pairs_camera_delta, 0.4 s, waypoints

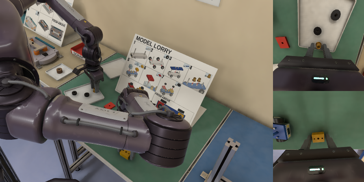R -40 239 916, -5 75 66, 83 40 -40, 50. L -207 -14 1177, -4 75 66, -60 -55 58, 30. Base. Camera 807, 4 -74 -67

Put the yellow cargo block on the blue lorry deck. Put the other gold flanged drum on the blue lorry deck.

R: position x=+0 y=+0 z=+0 rotation rx=+0.3 ry=+0.1 rz=-0.2 grip=-20 | L: position x=+0 y=+0 z=+0 grip=-30 | base forward=+0 left=+0 turn_left=+0.0
